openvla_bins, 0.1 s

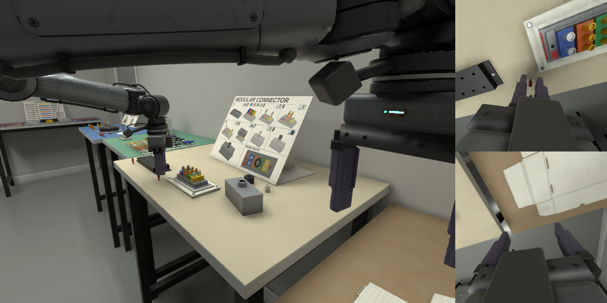R 162 68 228, 2 97 25, 50 21 -84, 94. L -221 61 759, 2 97 25, 14 24 -96, 20. Base. Camera 280, -2 -97 -25

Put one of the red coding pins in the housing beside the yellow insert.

128 128 128 128 128 128 255 128 130 128 128 128 128 1 128 128 128
